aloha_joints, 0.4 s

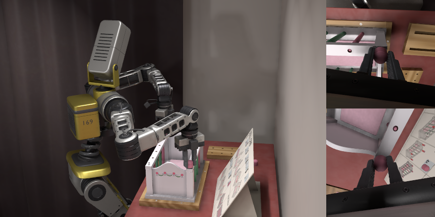R joints 97 108 -87 126 -86 99 108, 252 -440 194, 0 0 -100, 100 1 0, 26. L joints 100 2 -92 104 99 -86 -125, 306 -73 193, 1 -1 -100, 73 68 0, 26. Torso joints 370. Base. Camera -431 -1801 951, 37 87 -32, 92 -40 -3
[1.754, 0.039, -1.600, 1.821, 1.734, -1.501, -2.188, 0.24, 1.693, 1.889, -1.519, 2.206, -1.501, 1.730, 1.882, 0.23, 0.370, 0.000, 0.000, 0.000]

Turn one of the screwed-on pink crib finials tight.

[1.731, 0.039, -1.585, 1.817, 1.719, -1.518, -2.690, 0.37, 1.696, 1.892, -1.528, 2.208, -1.505, 1.724, 2.743, 0.00, 0.370, 0.000, 0.000, 0.000]
